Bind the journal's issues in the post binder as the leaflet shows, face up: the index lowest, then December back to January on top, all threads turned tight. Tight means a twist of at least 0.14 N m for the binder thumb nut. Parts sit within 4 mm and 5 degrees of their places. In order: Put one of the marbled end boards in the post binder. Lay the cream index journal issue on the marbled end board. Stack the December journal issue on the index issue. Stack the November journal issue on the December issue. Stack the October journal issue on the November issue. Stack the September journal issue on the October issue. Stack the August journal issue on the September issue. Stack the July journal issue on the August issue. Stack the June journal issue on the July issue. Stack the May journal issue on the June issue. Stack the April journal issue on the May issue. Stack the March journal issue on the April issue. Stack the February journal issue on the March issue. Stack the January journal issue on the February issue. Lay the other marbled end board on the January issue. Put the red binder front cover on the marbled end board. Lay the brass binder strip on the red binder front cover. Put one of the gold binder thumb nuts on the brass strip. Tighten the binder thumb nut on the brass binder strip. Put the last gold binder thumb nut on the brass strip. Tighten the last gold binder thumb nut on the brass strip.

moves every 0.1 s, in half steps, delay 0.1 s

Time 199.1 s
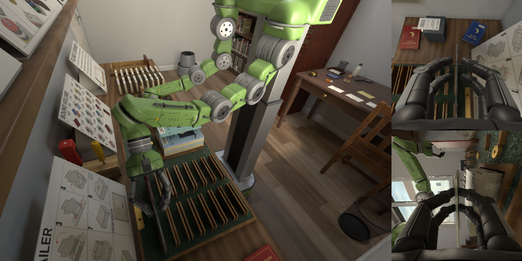C542 R465644436540500408500600500000t519493646i518507646m482507646r482493646e511616510 L480616304526574438408500461014t518515647i518485647m482485646r482515647e525590386

R516498467502500499500 Lt500495500i500505500m500504500
R519498459 Lt500495500i500505500m500504500r500495500
R519500463 Lt500495500i500505500m500504500r500495500
R513506479501500502500 Lt500495500i500505500m500504500r500495500
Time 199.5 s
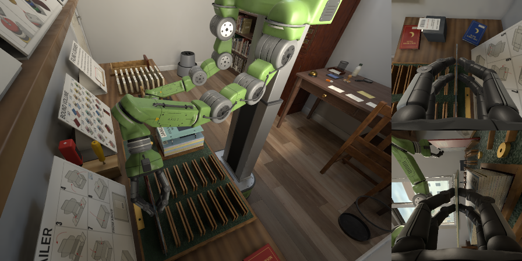C542 R467644429540501408500600501000t519493646i518507646m482507646r482493646e512617508 L480616304526574438408500461002t518509647i518491647m482489646r482510647e524590386

R506512493 Lt500496500i500505500m500505500r500495500
R502512499503500501500 Lm500505500r500496500
R501508502505500502500 Lt500497499i500505498m500503499r500497499
R503502501512500503500i500466477m500467479 Lt500496498i500507497m500505498r500494497
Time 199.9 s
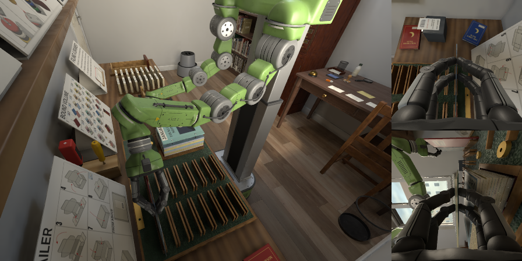C542 R468646427540503408499600503000t519493646i518507646m482507646r482493646e512617507 L480616304526574438408500461000t518506647i518493648m482492647r482507648e524590386

R504496500518500507500 Lm500504497
R504494498517500508500 Li500506497r500495497
R502492499513500505500
R503494501508500503500
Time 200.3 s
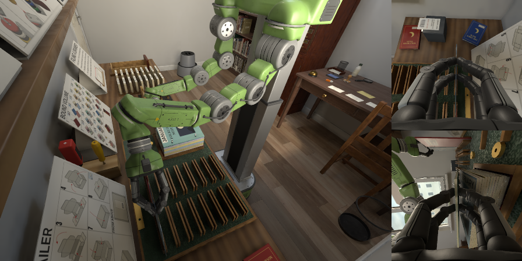C542 R469646427539515409494599514000t518493646i518507646m482507646r482493646e515616507 L480616304526574438408500461000t518506647i518494647m482492646r482506646e524590386

R503496501
hold
Lt500497498i500505497
hold
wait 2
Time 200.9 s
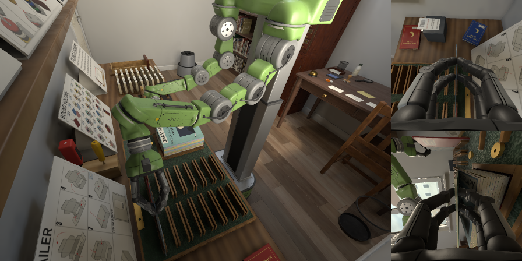C542 R469645426539518410493598516000t519493646i518507646m482507646r482493646e515615507 L480616304526574438408500461000t518506646i518493646m482492646r482506646e524590386

R504500500
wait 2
R503498501 Lt500498498
Li500504498
Rt500513494i500481490m500482491r500518491 L503488501
Rt501500500i500499500m500499500r500501500 L503470501t500497499
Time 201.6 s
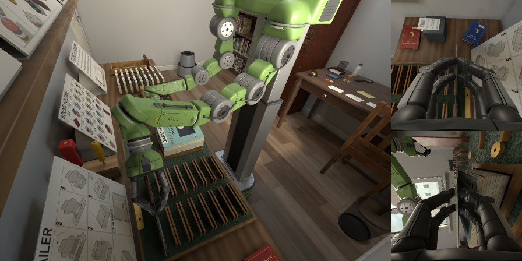C542 R469645426539518410493598516000t519493646i518507646m482507646r482493646e515615507 L480616304526574438408500461000t518507646i518494646m482492646r482506646e524590386

Rt500499500i500501500m500501500r500499500 L503452501
R503496501t500499500i500501500m500501500r500499500 L503444503
R503492501t500498499i500501499m500501499r500499499 L503434501
R501492502t500498499i500502499m500502499r500498499 L501422502t500498499
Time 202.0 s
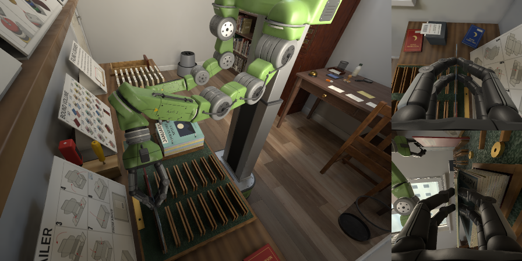C542 R469645427539518410493598516003t519491647i518510647m482510647r482491646e515615507 L480606304526574438408500461000t518506646i518494646m482492646r482506646e524586385

R498494510t500491500i500509500m500508500r500491500 L503412501
R493496523t500493500i500510500m500510500 L502408504
R488498532i500506500m500509500 L502408504
R487498536t500498500m500506500 L502408504
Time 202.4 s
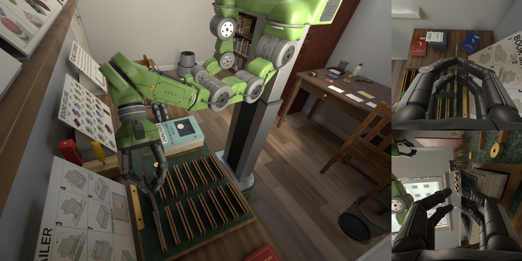C542 R468644429539518410493598516019t519483646i518518646m482518646r482483646e515615508 L480588304526574438408500461000t518507646i518494646m482492646r482506646e521576384

R488486532498500501500i500499500m500501500r500499500 L503408503
R493466523495498504500m500498500 L503408503
R496448511484498514500 L509410505
R497438497469498524500 L517416510
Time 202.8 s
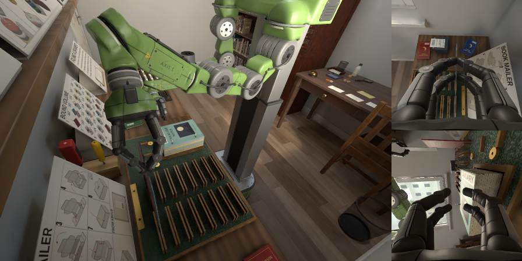C542 R465640435539516410491599514020t519482646i518518646m482520646r482482646e514614510 L480569304526574438408500461000t518507646i518494646m482492646r482506646e519562382

R498426481460496533500 L539436518
R504408463459496542500 L562464527
R511396449464498547500 L579488535
R515390441472498545500 L584496537
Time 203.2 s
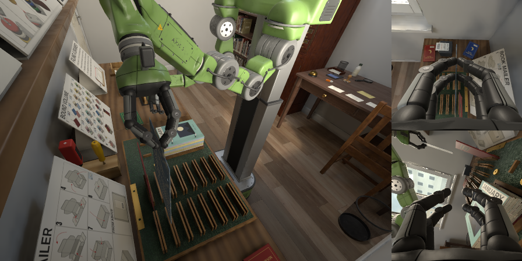C542 R465622429539502408465593487020t519482646i518518646m482519646r482482646e514613509 L489559308525574438408499461000t518507646i518494646m482492646r482506646e523555384

R517388435477500543500 L575496532
R517388434480500544500 L559496524
R515388434480500544500 L536498517
R513388435480500544500
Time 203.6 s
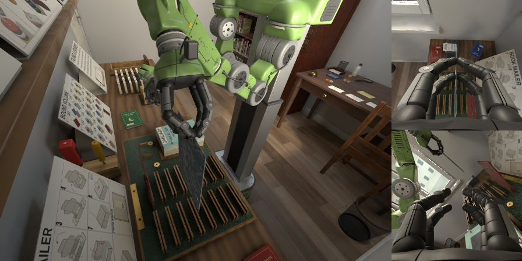C542 R468599415540500408438573473020t519482646i518518646m482519646r482482646e514610505 L503557314525574438408499462000t518507646i518494646m482492646r482506646e533561389

R516390432480502544500 L503502503501498497500
R518394427482502543500
R525406417481502541500
R532424405482500539500
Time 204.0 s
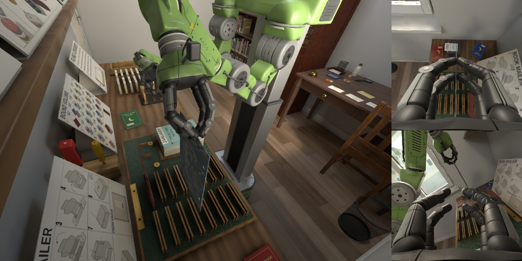C542 R471577400540500408418546465020t519482646i518518646m482519646r482482646e509605497 L503558314527574438408500461000t518507646i518494646m482492646r482506646e534561389

R540454393484500533500
R542480383486502528500
R543500380489502525500
R543508380491502524500
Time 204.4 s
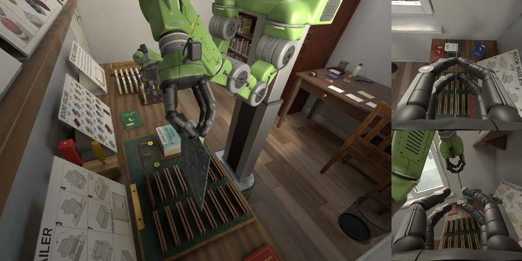C542 R479568376540500408411521461020t519482646i518518646m482519646r482482646e506599484 L504558314526574438408500461000t518507646i518494646m482492646r482506646e534561389

R544510382492502521500
R545512384491502519500
R541510399494502516500
R533508420496502511500
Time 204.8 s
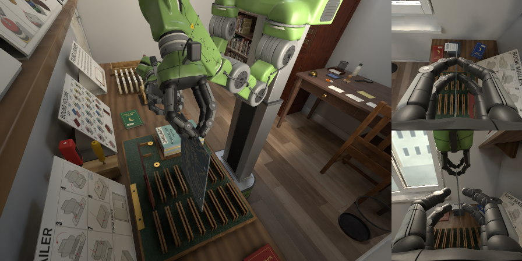C542 R488570351541500409409505460020t519482646i518518646m482519646r482482646e506594470 L504558314526574438408500461000t518507646i518494646m482492646r482506646e534561389

R525506439498502505500
R525506447
R524502455501502502500
R520502461
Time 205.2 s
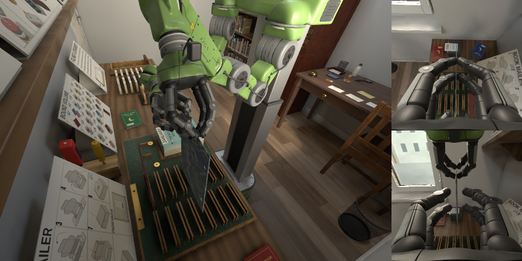C542 R494570337540500408408501460020t519482646i518518646m482519646r482482646e507589460 L504558314526574438408500461000t518507646i518494646m482492646r482506646e534561389

R514500472
R506500489
hold
hold
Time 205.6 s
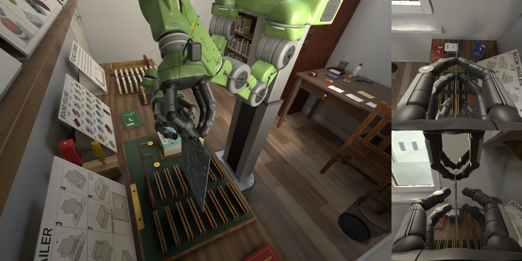C542 R496571331540500408408500460020t519482646i518518646m482519646r482482646e508585456 L504558314526574438408500461000t518507646i518494646m482492646r482506646e534561389

hold
hold
hold
R502498505
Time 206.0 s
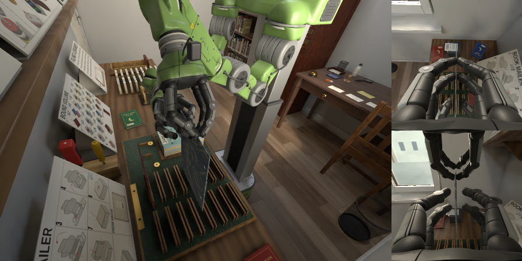C542 R496571332539500408408500461020t519482646i518518646m482519646r482482646e508586456 L504558314526574438408500461000t518507646i518494646m482492646r482506646e534561390

hold
hold
hold
hold
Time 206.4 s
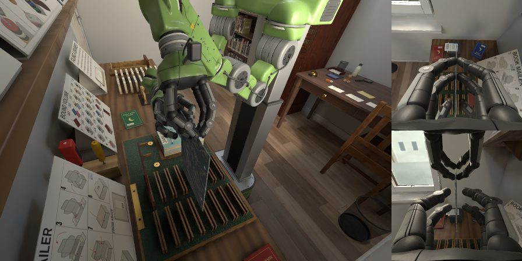C542 R496571332539500408408500461020t519482646i518518646m482519646r482482646e508586456 L504558314526574438408500461000t518507646i518494646m482492646r482506646e534561389

hold
hold
Rt500504500i500495500m500496500r500504500
hold
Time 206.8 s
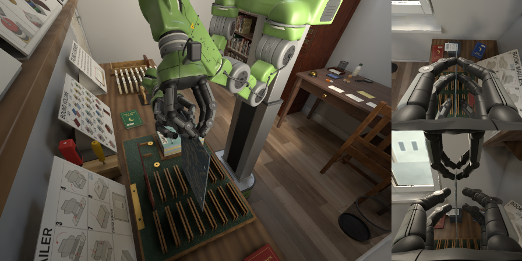C542 R496571332539500408408500461020t519482646i518518646m482519646r482482646e508586456 L504558314526574438408500461000t518507646i518494646m482492646r482506646e534561389

Rt500504500m500496500r500504500
Rt500504500i500495500m500496500r500504500
Rt500504500i500495500m500496500r500504500
Rt500504500i500495500m500496500r500504500 Lt500498499
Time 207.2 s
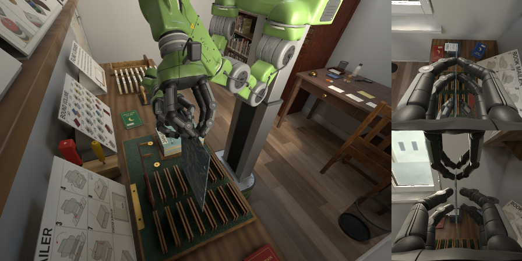C542 R496571332539500408408500461009t519487646i518512647m482514646r482487646e508586456 L504558314526574438408500461000t518507646i518494646m482492646r482506646e534561389

Rt500504500i500495500m500496500r500505500
Rt500504500i500495500m500496500r500505500
Rt500504500i500495500m500496500r500505500
Rt500499500i500499500m500496500r500505500
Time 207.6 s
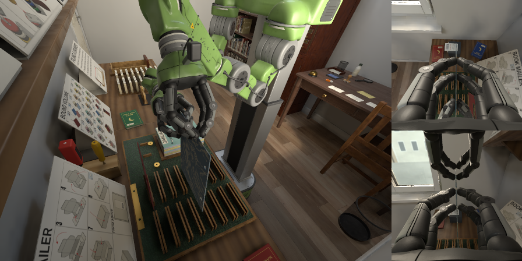C542 R496571332539500408408500461000t519492647i518508647m482509646r482492647e508586456 L504558314526574438408500461000t518507646i518494646m482492646r482506646e534561389

Rt500499500m500495500r500501500
Rt500506498i500491496m500493497r500507497
Rt500516493i500477488m500480489r500521489
Rt500524486i500466478m500469479r500533478
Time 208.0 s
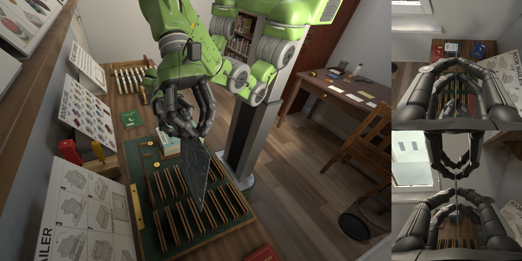C542 R496571332539500408408500461000t519492647i518506647m482507647r482493647e508586456 L504558314526574438408500461000t518507646i518494646m482492646r482506646e534561389

Rt500525485i500464475m500467477r500535476
Rm500468478
hold
Rr500533477
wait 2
Lt500499499i500502499m500504499r500497499
Lt500504500i500497500m500500499r500501500
Lt500509500i500491500m500495500r500507500
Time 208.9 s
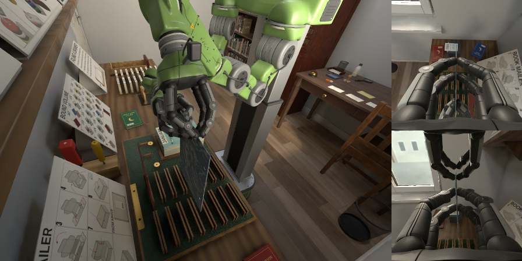C542 R496571332539500408408500461000t519494646i518505646m482506646r482494646e508586456 L504558314526574438408500461000t518507646i518494646m482491646r482506646e534561389

Lt500510501i500490501m500494500r500508500
Lt500507501m500494501r500508500
Lt500502501r500504501
Li500499500r500502500
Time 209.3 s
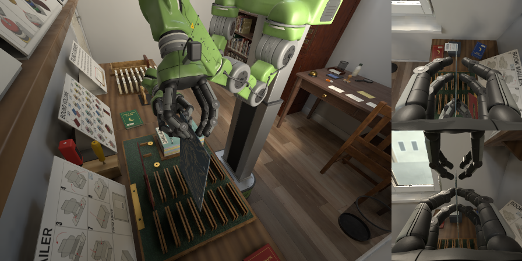C542 R496571332539500408408500461000t519494646i518505646m482506646r482494646e508586456 L504558314526574438408500461016t518517647i518484647m482486646r482514646e534561389

Lt500499500
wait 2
R496498515 L502490504t500499500i500501500
R486498537499500498500 L502476504
R474498566500500496500 L502474505
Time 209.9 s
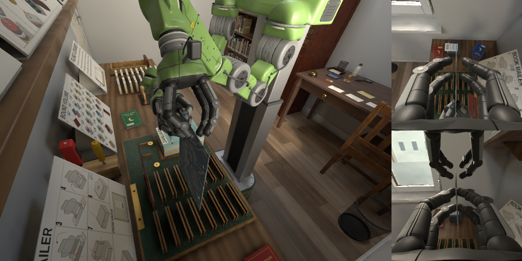C542 R495571333539500408408500461000t519494646i518505646m482506646r482494646e508586457 L504557314526574438408500461015t518516647i518484647m482485647r482515646e534560389

R461496596502500495500 L501484506
R455496616502500495500
R450498625502498495500
R448498626501498493500
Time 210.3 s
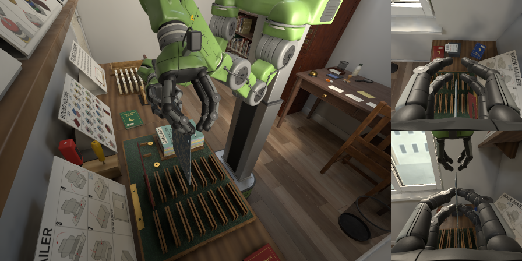C542 R487571353539500408408504461000t519494646i518505646m482506645r482494646e507594468 L503554314526574439408500461014t518515647i518485647m482485647r482515646e534557389

R447498624501498493500
R450500625502498495500 L496508506
R450500625504498494500i500465475m500469479r500533478 L483524516501500502500
R451508627504498489500 L463546530
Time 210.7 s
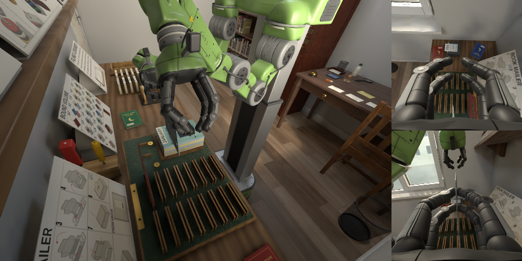C542 R476571379539500408408509461000t519494646i518505646m482506645r482494646e505600482 L503556314526574439408500461014t518515647i518485647m482485647r482515646e534558389

R453524626507498482500 L446566541503500501500
R459544621511498471500 L434582549
R467564613514500463500 L429588551503500501500
R472578606518500457500 L427592552503500503500
